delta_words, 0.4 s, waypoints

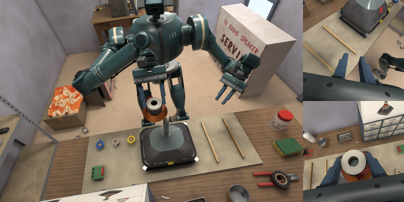R -29 417 346, 10 72 -69, -99 0 -14, 57. L 282 596 486, -56 71 -43, -61 0 79, 26. Base. Camera 760, -7 76 65, 100 9 0

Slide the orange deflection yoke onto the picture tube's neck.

R right 48 down 2 away 35 cw 26 close 12 L down 1 B500500500
